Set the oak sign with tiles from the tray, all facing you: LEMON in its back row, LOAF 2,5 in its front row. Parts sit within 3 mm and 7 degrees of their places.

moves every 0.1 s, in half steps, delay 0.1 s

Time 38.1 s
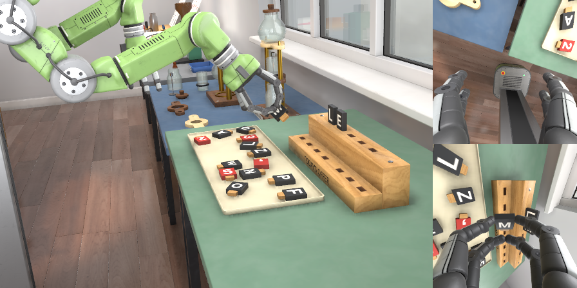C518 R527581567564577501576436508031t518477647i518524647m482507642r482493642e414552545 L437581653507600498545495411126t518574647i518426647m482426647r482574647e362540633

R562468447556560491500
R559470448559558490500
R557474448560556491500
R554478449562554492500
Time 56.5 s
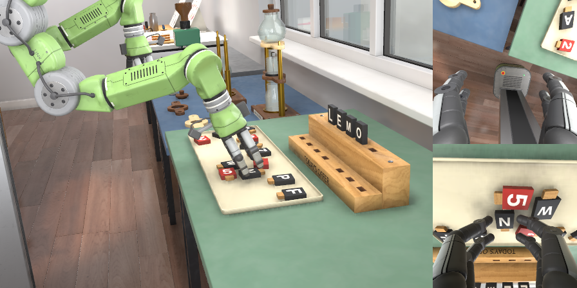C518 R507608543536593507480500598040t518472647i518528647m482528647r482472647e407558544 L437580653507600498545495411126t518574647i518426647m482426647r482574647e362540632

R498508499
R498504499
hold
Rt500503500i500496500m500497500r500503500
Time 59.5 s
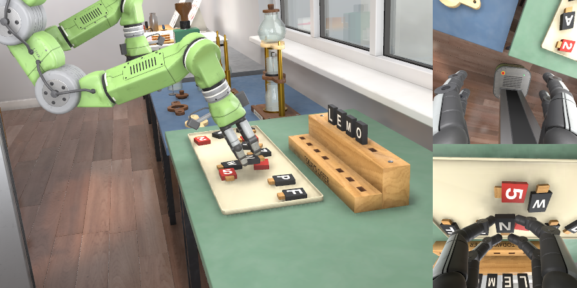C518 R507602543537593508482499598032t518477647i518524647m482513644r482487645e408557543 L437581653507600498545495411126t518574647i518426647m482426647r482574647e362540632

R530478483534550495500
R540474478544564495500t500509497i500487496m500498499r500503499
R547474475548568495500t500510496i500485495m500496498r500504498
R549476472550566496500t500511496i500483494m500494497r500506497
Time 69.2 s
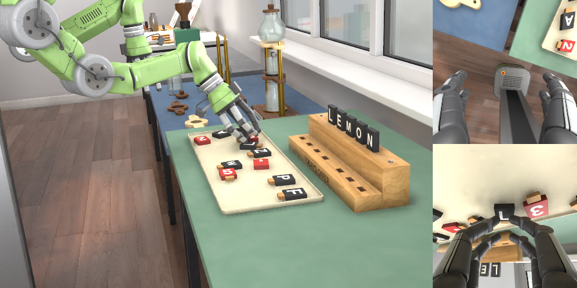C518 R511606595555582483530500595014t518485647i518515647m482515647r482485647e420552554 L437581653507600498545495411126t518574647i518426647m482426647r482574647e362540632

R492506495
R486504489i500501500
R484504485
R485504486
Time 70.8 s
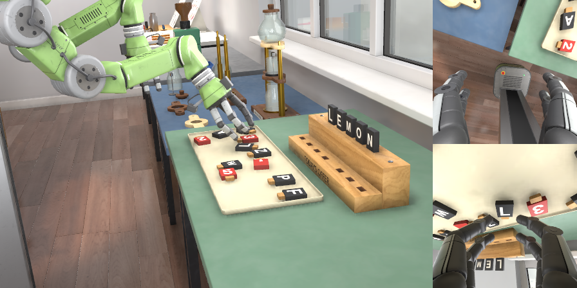C518 R506602593555582483530500596040t519472647i518528647m482528647r482472647e415552551 L437581653507600498545495411126t518574647i518426647m482426647r482574647e362540632

R499516502
R497522501
R497526498
R498524499502498501500
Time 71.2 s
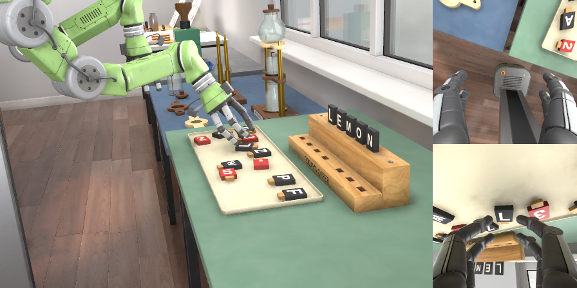C518 R506606593555582483530500595040t519472647i518528647m482528647r482472647e416552551 L437581653507600498545495411126t518574647i518426647m482426647r482574647e362540632

R498518499
R498512499500500500500
R498508499
hold
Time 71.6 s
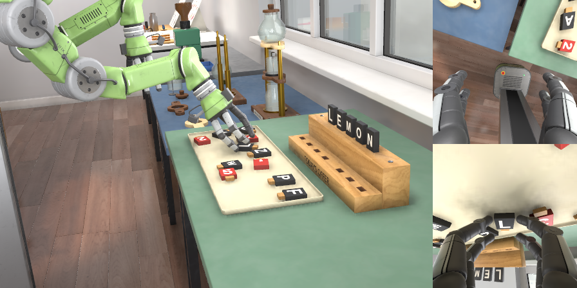C518 R506610593555582483529500596040t519472647i518528646m482528647r482472647e416553551 L437581653507600498545495411126t518574647i518426647m482426647r482574647e362540632

R498502499
Rt500503500i500498500m500497500r500503500
Rt500508500i500492500m500491500r500505500
Rt500510500i500490500m500493500r500505500
Rt500505500i500495500m500494500r500505500
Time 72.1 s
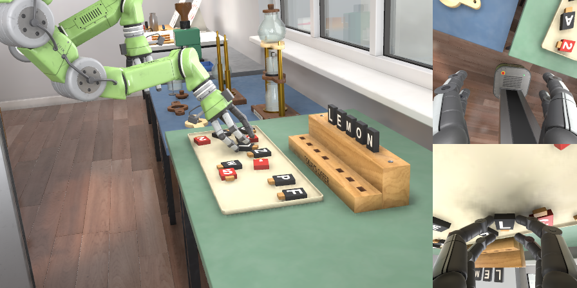C518 R506610593555582483529500596034t519476647i518525647m482524647r482475647e416553551 L437581653507600498545495411126t518574647i518426647m482426647r482574647e362540632

Rt500499500i500501500m500495500r500505500
Rt500502499i500498499m500499500r500503500
Rt500508498i500490498m500493498r500507498
R498502499t500513496i500483495m500487495r500512495
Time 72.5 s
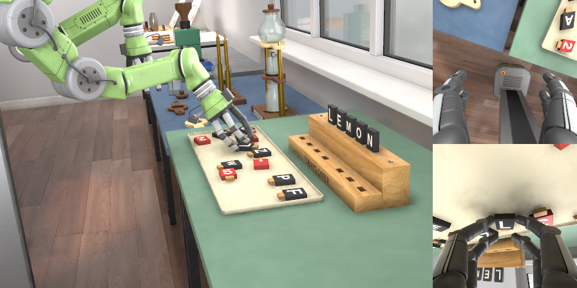C518 R506610593555582483529500596033t519476647i518525647m482519647r482481647e416553551 L437581653507600498545495411126t518574647i518426647m482426647r482574647e362540632

R498500499t500516495i500478493m500483493r500516493
R498494499r500512495
R498482499t500515495i500478493
R500460500t500511497i500483495m500502501r500498501
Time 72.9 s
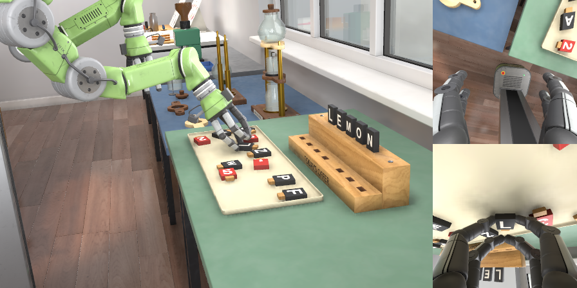C518 R506609593555582483529500596031t519478647i518525647m482506641r482493641e416553551 L437581653507600498545495411126t518574647i518426647m482426647r482574647e362540632

R498448499t500508498i500489497m500506503r500494503
R498464496i500488497
hold
R500498500
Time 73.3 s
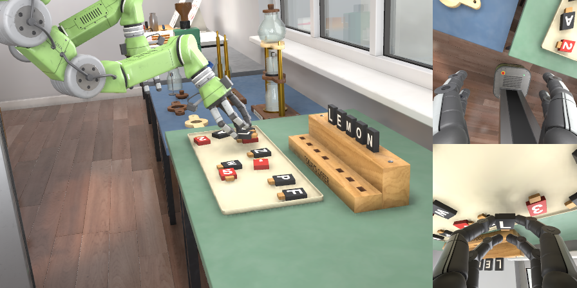C518 R506601593555582484529500596031t519477647i518525647m482510644r482488644e415552551 L437581653507600498545495411126t518574647i518426647m482426647r482574647e362540632

hold
R500498500503502499500
R504492498514514497500
R510484495525528494500
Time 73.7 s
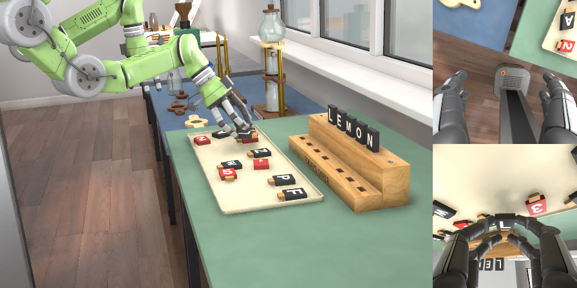C518 R506601593555582484531498595031t519477647i518525647m482511644r482487644e416552551 L437581653507600498545495411126t518574647i518426647m482426647r482574647e362540632

R519482493538544493500
R525482490550556492500t500509497m500499499r500501499
R530482491555560492500t500511497i500485496m500497499r500503499
R531484489553562491500t500512496i500483495m500495498r500504498
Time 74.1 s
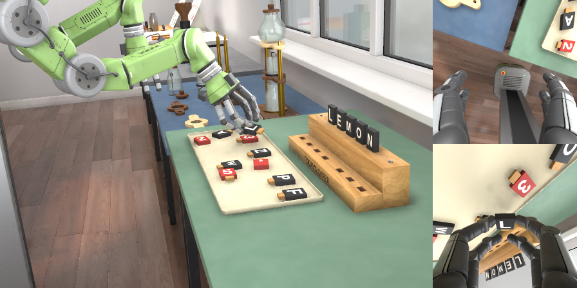C518 R511597592555583491561468573031t519477647i518525647m482511644r482488644e416551550 L437581653507600498545495411126t518574647i518426647m482426647r482574647e362540632

R533486490552562493500t500513496i500481494m500495498r500505498
R533486490554562494500t500514495i500479493m500494497r500506497
R534486488555560492500t500515494i500478492m500494497r500506497
R532486487553560491500r500505498
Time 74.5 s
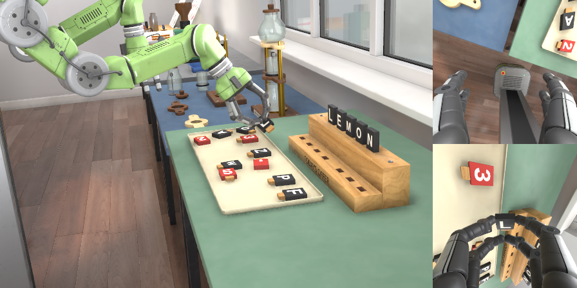C518 R519594590556583499581445519031t519478647i518524647m482506642r482492642e418551550 L437581653507600498545495411126t518574647i518426647m482426647r482574647e362540632

R531486489555560492500t500515495i500478493r500504499
R531484489556560491500m500497499
R530484486556558491500
R530484486556556491500
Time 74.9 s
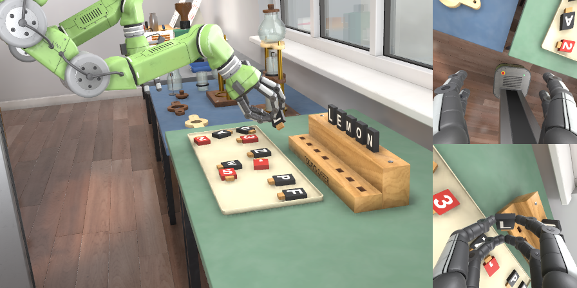C518 R527591587562578505573445459031t519478647i518524647m482506642r482493642e419551549 L437581653507600498545495411126t518574647i518426647m482426647r482574647e362540632

R530484486557556489500
R531486489560556488500
R531490489562552488500
R529494488561548487500
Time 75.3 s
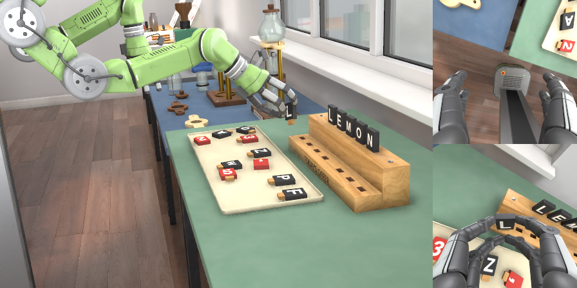C518 R534588585571569510541470414031t519478647i518524647m482506642r482493642e419552548 L437581653507600498545495411126t518574647i518426647m482426647r482574647e362540632

R521502492550536489500
R515506495534524491500
R507504497518512495500
Rt500513496i500481494m500499500r500501500
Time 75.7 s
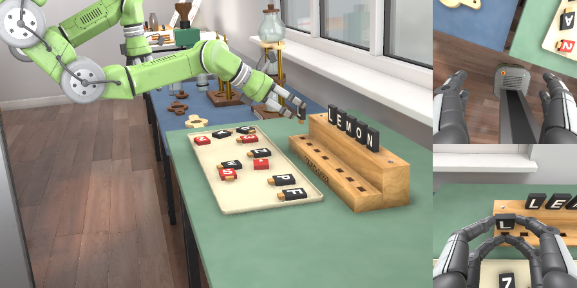C518 R539589583579560513517499402031t519478647i518524647m482506642r482493642e418553547 L437581653507600498545495411126t518574647i518426647m482426647r482574647e362540632

R498498499500500500500t500509497i500487496m500504501r500496501
Rt500508498i500489497m500506502r500494502
R497500501i500488497
R497510501500502496500m500503501
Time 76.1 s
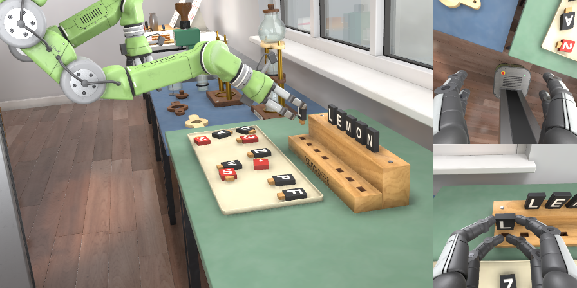C518 R540589583579560513517500401031t519478647i518525647m482510643r482489643e418554547 L437581653507600498545495411126t518574647i518426647m482426647r482574647e362540632

R497522501500502493500
R497532501500502493500
R497538501
R497530501500500500500
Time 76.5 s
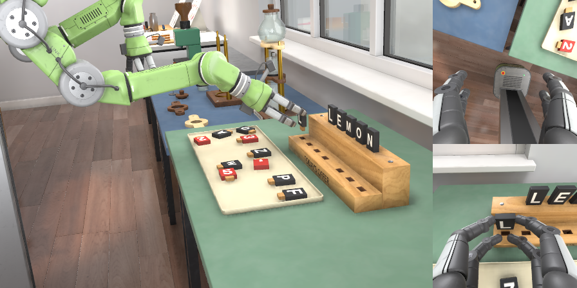C518 R539596584582556512515499401031t519478647i518525647m482511644r482487644e417555547 L437581653507600498545495411126t518574647i518426647m482426647r482574647e362540632

R497518501
R497514498
R497510498
R498504499
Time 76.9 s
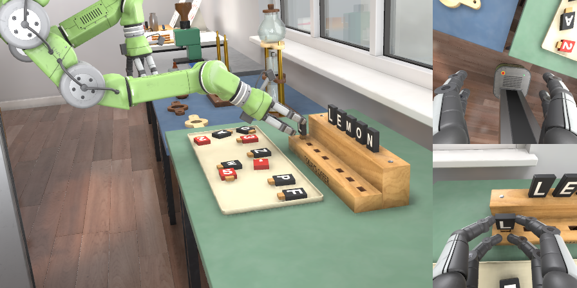C518 R539599584581557512516499401031t519478647i518525647m482511644r482487644e417556547 L437581653507600498545495411126t518574647i518426647m482426647r482574647e362540632

hold
hold
R498506499
R498510499t500506498i500491498
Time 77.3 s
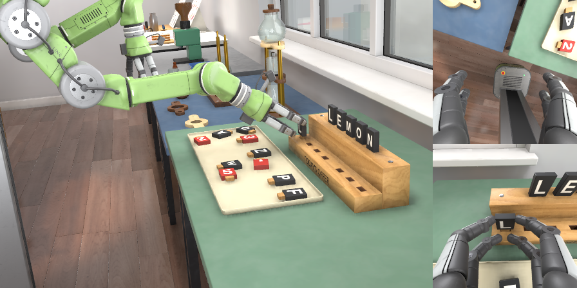C518 R539600584581557512516499401031t519478647i518525647m482511644r482487644e417556547 L437581653507600498545495411126t518574647i518426647m482426647r482574647e362540632

R498506499t500502499i500497499
Rt500499500i500501500
Rt500499500i500501500m500502500r500498500
Rt500498500i500502500m500503500r500497500
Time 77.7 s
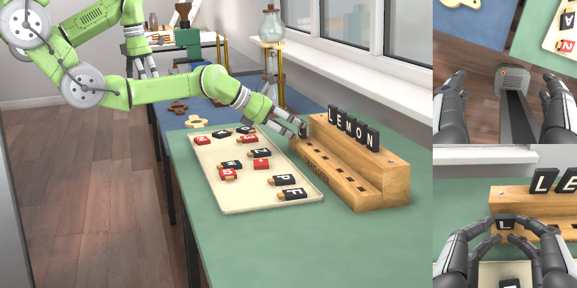C518 R539601584581557512516499401035t519476647i518526647m482512644r482487644e417556547 L437581653507600498545495411126t518574647i518426647m482426647r482574647e362540632

Rt500498500i500502500m500504500r500496500
Rt500496500i500504500m500507501r500493501
Rt500498500i500502500m500510502r500491502
Rt500499499i500500499m500510502r500492502
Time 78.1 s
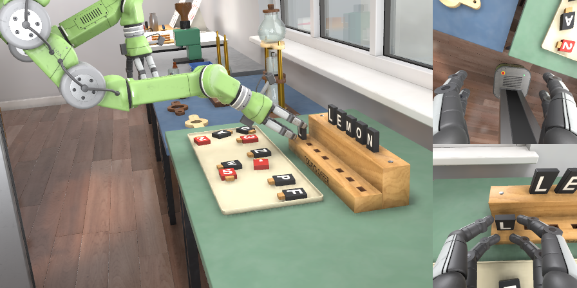C518 R539601584581557512516499401041t519473647i518529647m482518645r482480645e417556547 L437581653507600498545495411126t518574647i518426647m482426647r482574647e362540632

Ri500497499r500494501
Rm500505501r500496501
R491490499
R486480500497498501500
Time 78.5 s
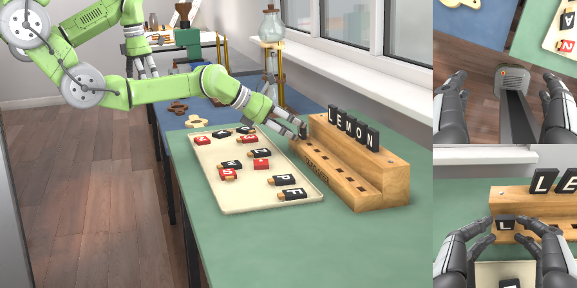C518 R539600584581557512516499401038t519473646i518527646m482526646r482474646e417556547 L437581653507600498545495411126t518574647i518426647m482426647r482574647e362540632

R483480508487490506500t500501500
R481484519475480513500t500502500i500498500m500498500r500503500
R476486534462466519500t500508500i500492500m500492500r500508500
R472488548453454522500t500506500i500495500m500495500r500505500e529488518
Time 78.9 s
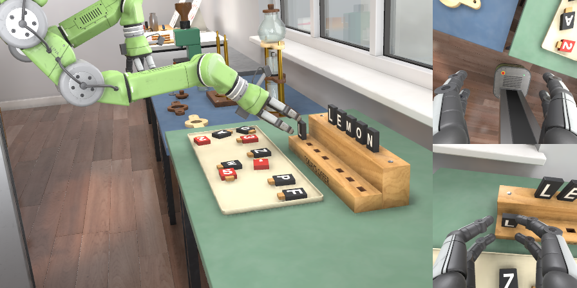C518 R534597588574566513531483406033t519476646i518525646m482524646r482476647e418554548 L437580653507600498545495411126t518574647i518426647m482426647r482574647e362540632

R471490557452446524500t500504499i500494499m500494499r500506499e537488524
R471490560454442523500t500501500i500499500m500499500r500502500
R469492561454440523500t500504500i500496500m500496500r500505500
R467494562454440520500t500503501
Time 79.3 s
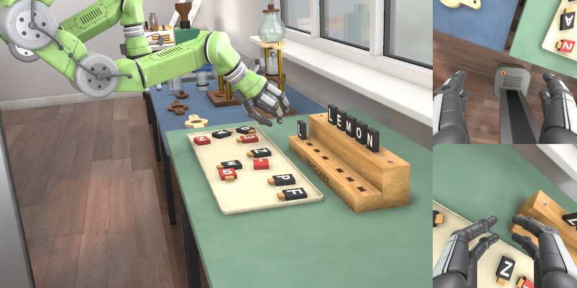C518 R528596601556582514570463439024t519480646i518520646m482520646r482481646e426551554 L437581653507600498545495411126t518574647i518426647m482426647r482574647e362540633

R467494562455438519500t500504500i500496500m500496500
R469492561456436517500m500497499r500503499
R470494559456438517500t500507498i500490497m500490497r500510497
R470496559453440518500t500501500i500499500m500499500r500502500
